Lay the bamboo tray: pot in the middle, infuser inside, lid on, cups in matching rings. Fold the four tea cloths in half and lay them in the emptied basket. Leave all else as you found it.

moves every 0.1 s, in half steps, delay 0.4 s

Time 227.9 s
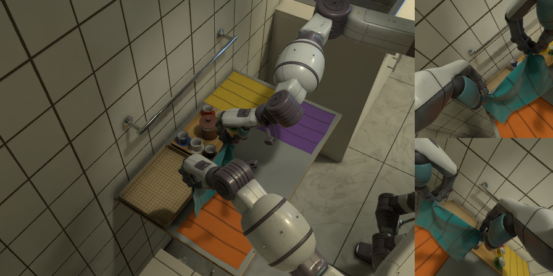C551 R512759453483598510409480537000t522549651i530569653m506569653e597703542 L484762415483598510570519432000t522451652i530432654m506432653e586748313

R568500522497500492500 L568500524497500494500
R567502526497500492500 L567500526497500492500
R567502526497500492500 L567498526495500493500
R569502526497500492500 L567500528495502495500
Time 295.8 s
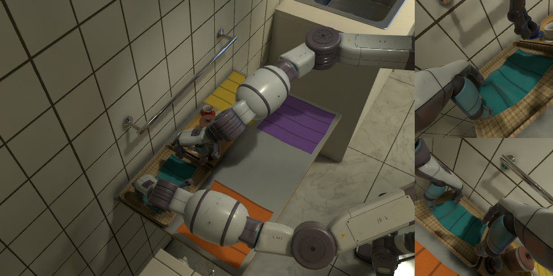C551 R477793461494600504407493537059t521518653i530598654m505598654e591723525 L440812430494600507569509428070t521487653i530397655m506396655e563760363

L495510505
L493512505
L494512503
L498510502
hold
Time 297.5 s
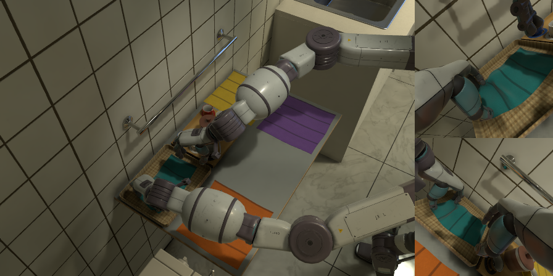C551 R477793460494600504407493537059t521518653i530598654m505598654e591723525 L438814431494600506569508428071t522488653i530397655m506396655e562760367

L495504507
L493504507
L493504505
L492502503t500498501
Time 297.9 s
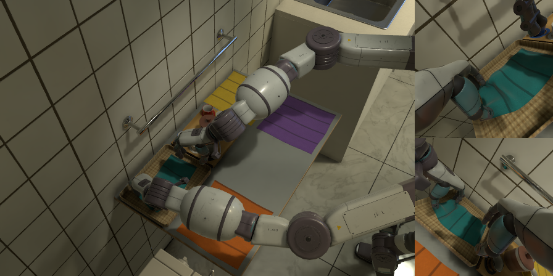C551 R477793460494600504407493537059t521518653i530598654m505598654e591723525 L436814432494600506569508429071t522488653i530397655m506396655e561759369

L494504503
L496504503
hold
Lt500498500
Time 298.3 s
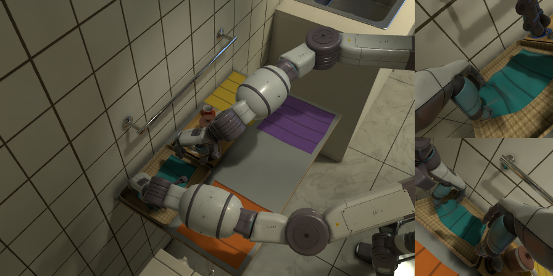C551 R477793460494600504407493537059t521518653i530598654m505598654e591723525 L435814433494600506569508428071t521488653i530397655m506396655e560758372

hold
Lt500498499
hold
Rt500499500i500502500m500502500 L500504500
R504502497 L500496500
R509502493 L502486500t501500500
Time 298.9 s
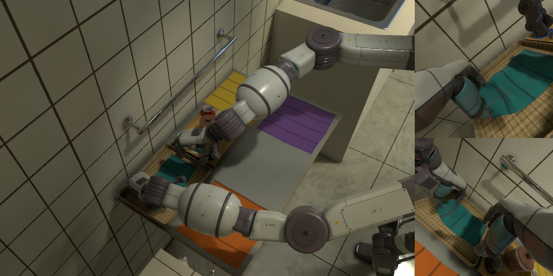C551 R477793460494600504407493537059t521518653i530598654m505598654e591723525 L434813433494600506569508429069t521486653i530397655m506396655e560757373

R516504487498500498500 L506472497t500501500
R522506483 L511462492
R531508477498502498500 L523458480498500498500
R537510474497502496500e503512506 L538460470497500496500t500499500i499501500m500502500
R540510472497502496500 L549466462497500496500t500497500i499502500m500501500
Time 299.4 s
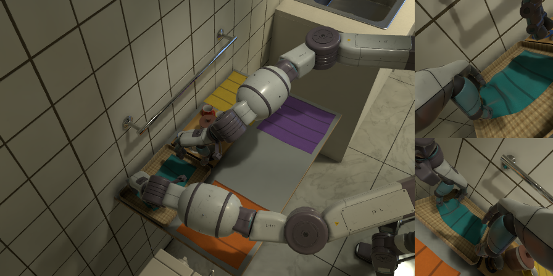C551 R478794460494600504407493537062t521517653i530599654m505600654e591723525 L435812433494600506569509428069t522486653i530397655m506396655e560757372

R540512468 L555476460497500496500t500494500i500504500m500502499
R540512468498500498500 L558488457499500496500t500498500i500502500m500503500
R540512468497500496500 L560496455499500496500t500498500i500502500m500502500
R540510470499500496500 L560500455499500496500t500494500i500504500m500503500e537502424
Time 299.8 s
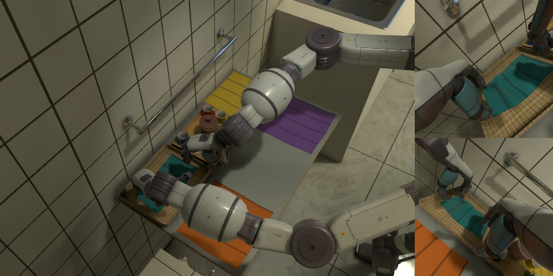C551 R485796455496600502408496538062t521517653i530599654m505600654e592724526 L441803428495600504570507429068t521486653i530397655m506397655e562757362

R542510468499500496500 L560500455499500496500t500501500i500501500m500501500
R542512468 L562500454
R542512468499500496500 L562500454499500496500
R540512468 L560500455
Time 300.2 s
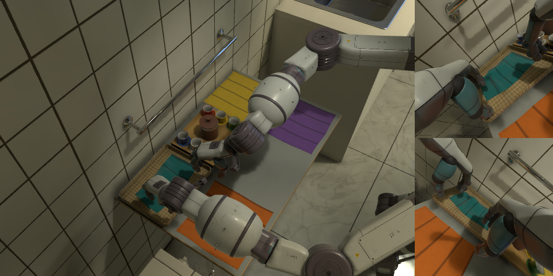C551 R494798448497600500408497539062t521517653i530599654m505600654e592726527 L454800420496600503570505429062t522482653i530400655m506400655e569760346

R540512470 L560502455
R540516470500500498500 L562504454499498496500
R540518470 L562506454
R540520470 L558512457e543474439
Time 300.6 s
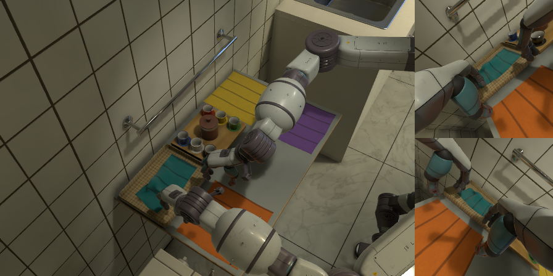C551 R503800441499600500408499539062t521517653i530599654m505600654e592727527 L467800410497600502570503429062t521483653i530401655m506401654e578759330

R538524472 L557520459
R531530477e503526491 L551528464499500496500
R524536482 L544538469
R515534490500500498500 L529540479
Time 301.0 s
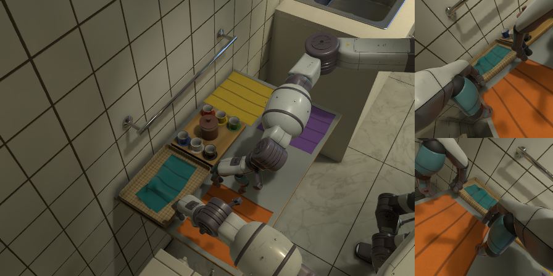C551 R512804434500600500408500539062t521517653i530599654m505600654e592729525 L480801401498600501571502430062t521483653i530401655m506401654e588757316

R507530495 L515540490
R502522500 L505530495
R500516500 L502520498
L500508500
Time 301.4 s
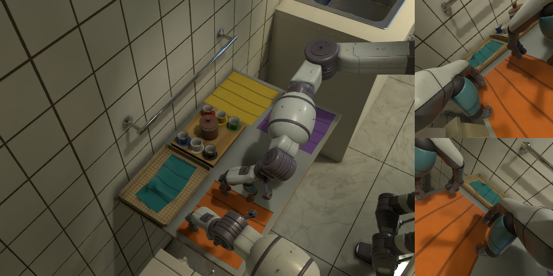C551 R518810430500600500408500539062t521517653i530599654m505600654e593734523 L491808393499600501571501430062t521483653i530401655m506401654e597752305

R500502500
hold
hold
R498494502 L496488501
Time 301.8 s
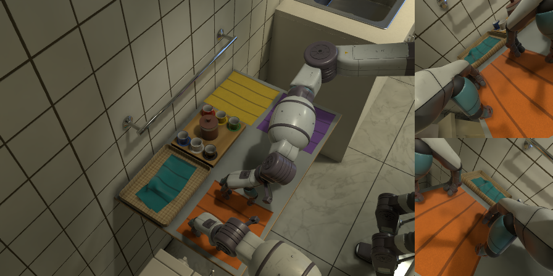C551 R519814430501600500408501539062t521517653i530599654m505600654e593737522 L492814392500600501571501430062t521483653i530401655m506401654e599753304

R499484504 L493474505t500498500i500502500m500502500
R497472507 L486458512m500501500
R493466509 L477450522t500493500i500504500m500502500
R488464514 L463458534t500498500i500502500m500503500
R485466518 L450474544500498502500t500496500i500505500m500505500
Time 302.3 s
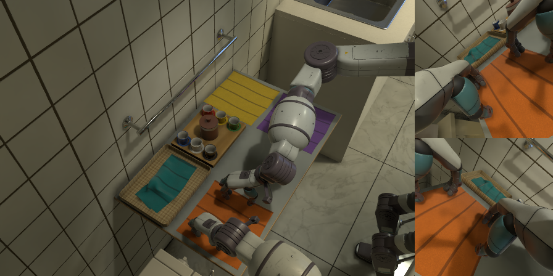C551 R519814430501600500408501539062t521517653i530599654m505600654e593737523 L492813393500600501571501430062t521483653i530401655m506401654e599753304

R479472523500498500500 L445484551t500497500m500505500
R474476528500498502500 L443484551500498502500t500498500i500502500m500500499
R470482531 L445486551500496502500t500501500i500501500m500501500
R470486529500500502500 L445486551t500498500i500503500m500504500
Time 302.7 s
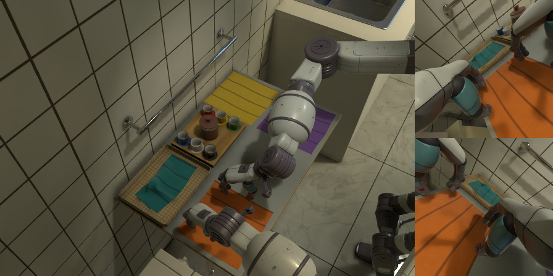C551 R517807432500600500408500539062t521517653i530599654m505600654e593732525 L487803397499600501571501430055t522479653i530404655m506403654e594754309

R470488529501498504500 L445490553501498504500t500499500i500502500m500500501e457504561
R470488529 L445492553501498504500t500492499i500505499m500501499
R470488531 L445496553500496502500t500498500i500501500m500502500
R470486531502500502500 L445500555i500501500m500502500
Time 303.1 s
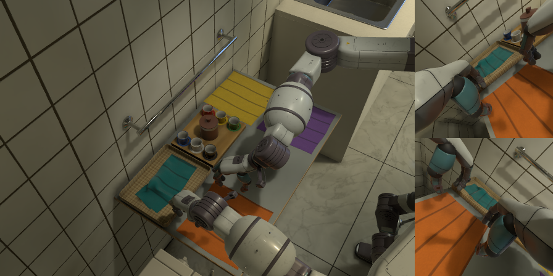C551 R512802437500600500407500538062t521517653i530599654m505600654e593729528 L474800408499600502572502431050t522477653i530407655m506406654e584759322

R470486529503498504500 L446502557498496502500t500496500i500504500m500503500
R472488528 L448502556t500500501i500500501m500501500
R472488530 L447502554t500496500i500502500m500502500
R472486528500498502500 L447504554500496502500t500502500i500497500m500500501
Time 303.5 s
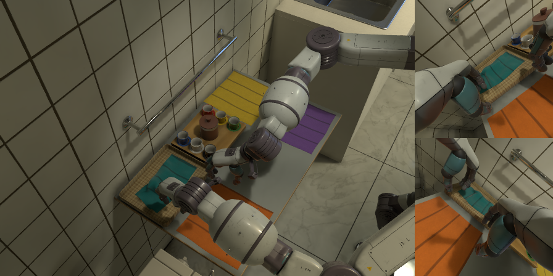C551 R505799443498600500407498537062t521517653i530599654m505600654e593727530 L462798419498600502574503432042t522472653i530412654m506409654e574760336

R470486529501498504500 L447504554
R470488529 L449508554498496502500i500498500m500499500
R470488529 L452518548
R474488528500498502500 L461534536498498502500
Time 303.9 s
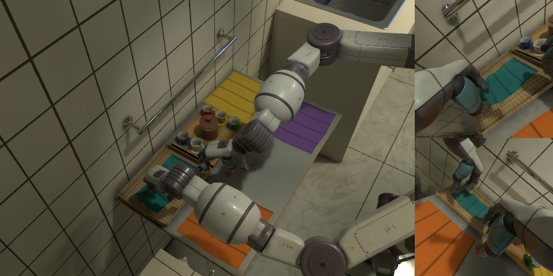C551 R499797450497600501407497536062t521517653i530599654m505600654e594725532 L451799430498600502575503433040t522472653i530412655m506411654e566759353

R477490524501498504500 L477546520498498500500
R481490521 L487548510
R484492515 L494544501
R487494510 L498534500
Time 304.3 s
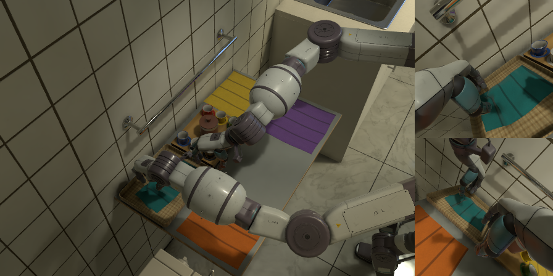C551 R492794456495600502406495535062t521517653i530599654m505600654e594723534 L440801442499600502576502435042t522473653i530411655m506411655e559755371

R491496507 L500524498
R495498505 L500516500
hold
R500500500
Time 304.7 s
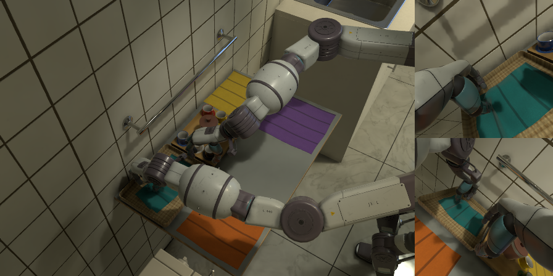C551 R488792461494600502406494534062t521517653i530599654m505600654e595722535 L436810445499600501577501436042t522473653i530411655m506410654e558756380

hold
hold
L500502500t500498500i500502500m500502500
L498504502i500501500m500501500
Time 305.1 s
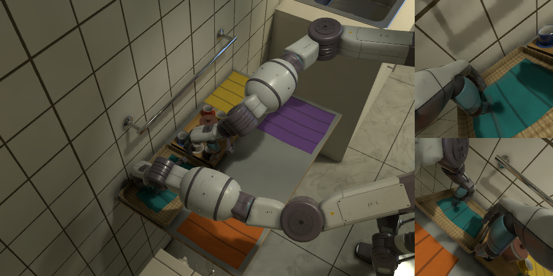C551 R486791462494600502406494534062t521517653i530599654m505600654e595721535 L436814445499600501577502436042t522473653i530411655m506410654e559757381

Lt500493499i500504499m500502499
L499500504t500498500i500502500m500502500
Lt500497500i500504500m500505500
L498500502t500498501
Li500504500m500505500
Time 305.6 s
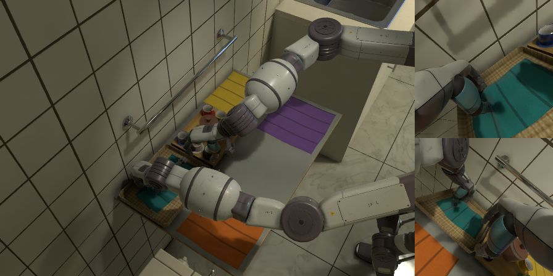C551 R486791462494600502406493534062t521517653i530599654m505600654e595721535 L436814445498600501577502436040t522472653i530412655m506412654e559757381

L498500502t500496500i500504500m500505500
L498502502t500495500i500504500m500505500
L498502502t500495500i500504500m500505500
L498500502t500495500i500504500m500505500
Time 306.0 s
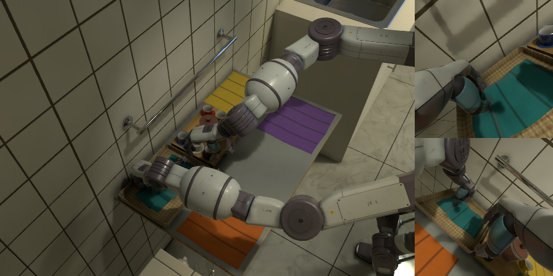C551 R486791462494600502406493534062t521517653i530599654m505600654e595721535 L435814445498600501577502436032t522468653i530416654m506416654e558757382

L498500502t500495500i500504500m500505500
L498502502t500495500i500504500m500505500
L498502502t500495500i500505500m500505500
Lt500495500i500505500m500503500
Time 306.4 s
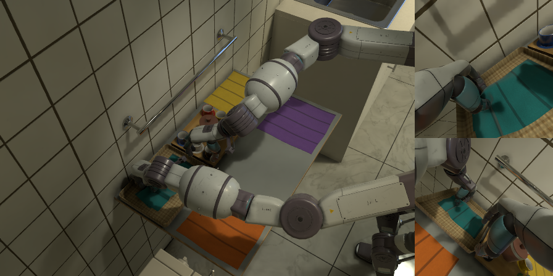C551 R486791462494600502406493534062t521517653i530599654m505600654e595721535 L435814446499600501577502436023t522464653i530420654m506421654e558757383

Lt500497499i500501500
Lt501491497i500505498m500503498
Lt501486496i500509497m500506498
Lt501486496i500510497
